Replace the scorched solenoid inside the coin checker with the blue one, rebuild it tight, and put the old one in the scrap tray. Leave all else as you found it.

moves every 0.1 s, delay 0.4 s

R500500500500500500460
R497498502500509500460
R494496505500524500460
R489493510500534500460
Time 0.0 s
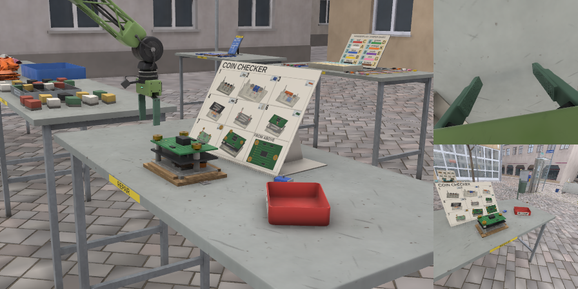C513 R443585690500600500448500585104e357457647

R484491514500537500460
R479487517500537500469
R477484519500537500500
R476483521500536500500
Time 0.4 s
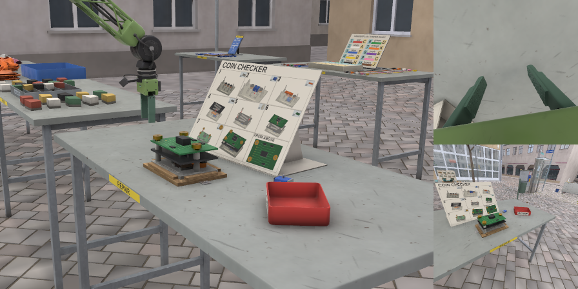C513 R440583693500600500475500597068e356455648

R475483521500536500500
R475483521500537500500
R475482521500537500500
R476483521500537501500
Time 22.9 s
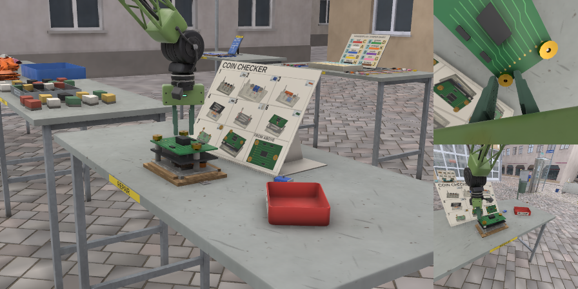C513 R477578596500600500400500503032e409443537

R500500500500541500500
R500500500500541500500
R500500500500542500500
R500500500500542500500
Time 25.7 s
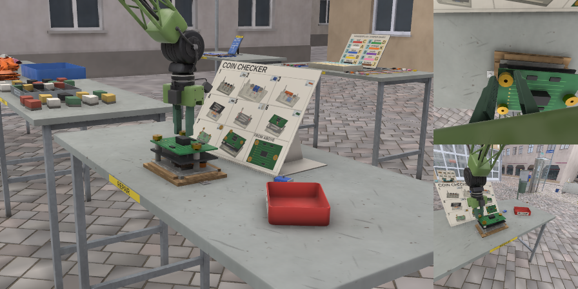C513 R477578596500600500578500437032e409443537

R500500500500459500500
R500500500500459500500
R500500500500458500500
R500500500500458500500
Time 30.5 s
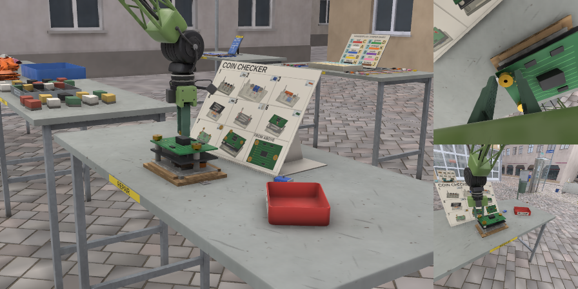C513 R477578596500600500515500401032e409443537

R500500500500542500500
R500500500500541500500
R500500500500541500500
R500500500500541500500
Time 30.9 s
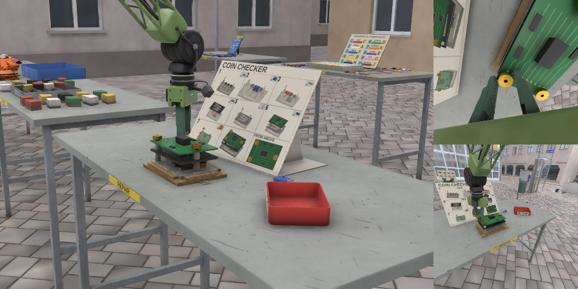C513 R477578596500600500456500410032e409443537

R500500500500541500500
R500500500500541500500
R500500500500541500500
R500500500500541500500
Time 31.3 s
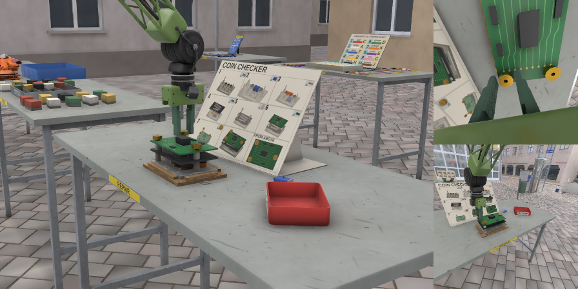C513 R477578596500600500412500452032e409443537

R500500500500541500500
R500500500500542500500
R500500500500542500500
R500500500500541500500
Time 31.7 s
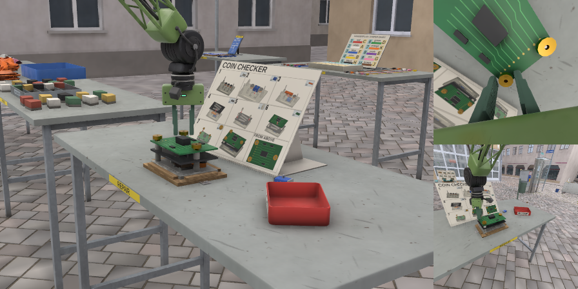C513 R477578596500600500401500510032e409443537

R500500500500541500500
R500500500500541500500
R500500500500541500500
R500500500500541500500
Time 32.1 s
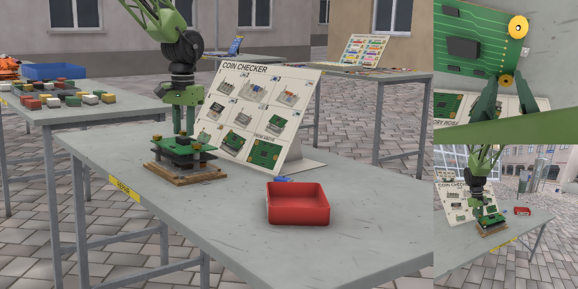C513 R477578596500600500424500566032e409443537

R500500500500541500500
R500500500500541500500
R500500500500541500500
R500500500500541500500
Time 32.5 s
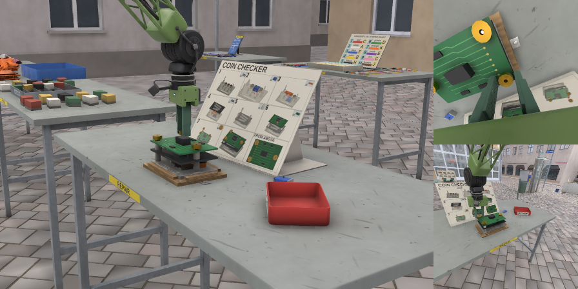C513 R477578596500600500475500597032e409443537

R500500500500541500500
R500500500500541500500
R500500500500542500500
R500500500500542500500
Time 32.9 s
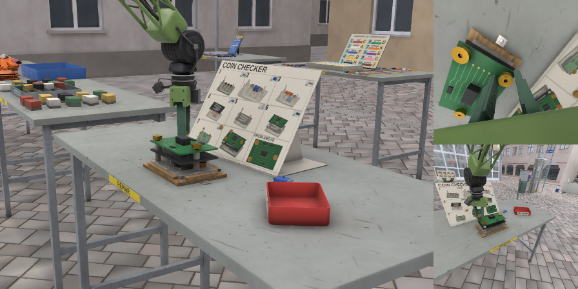C513 R477578596500600500535500594032e409443537

R500500500500541499500
R500500500500541499500
R499500500500541500500
R500500500500541500500
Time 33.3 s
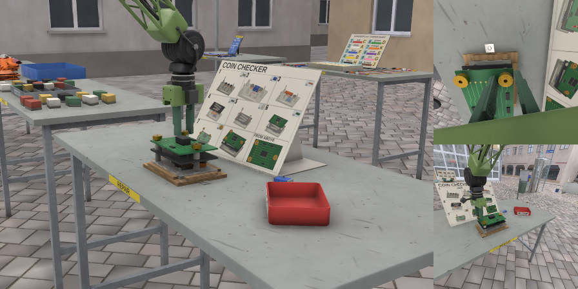C513 R477578596500600500583500556032e409443537

R500500500500541500500
R500500500500541500500
R500500500500541500500
R500500500500538500500
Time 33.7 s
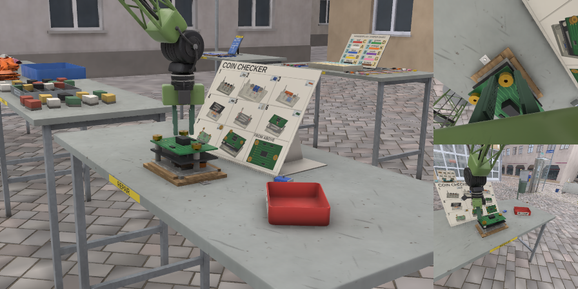C513 R477578596500600500600500499032e409443537

R500500500500524500500
R500500500500509500500
hold
R500500500500500500500
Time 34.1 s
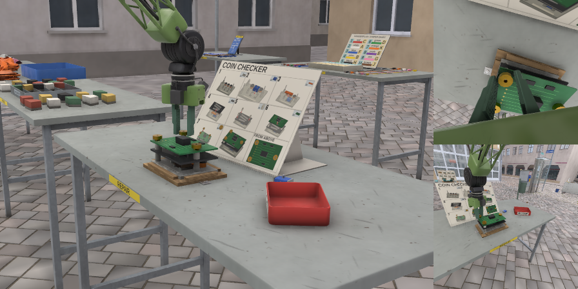C513 R477578596500600500583500444032e409443537

R500500500500497500481
R500500500500483500500
R500500500500468500500
R500500500500461500500
R500500500500459500500
